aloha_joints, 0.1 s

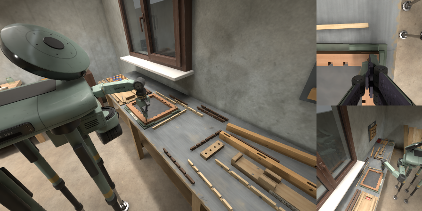R joints -98 102 72 135 69 94 50, 509 151 88, 0 0 -100, -100 -1 0, 0. Torso joints 563. Base. Camera 187 -646 672, 41 75 -52, 83 -54 -12
[-1.712, 1.772, 1.252, 2.348, 1.205, 1.648, 0.881, 0.00, 0.563, 0.000, 0.000, 0.000]

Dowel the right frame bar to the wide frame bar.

[-1.711, 1.762, 1.275, 2.357, 1.228, 1.637, 0.878, 0.00, 0.563, 0.000, 0.000, 0.000]
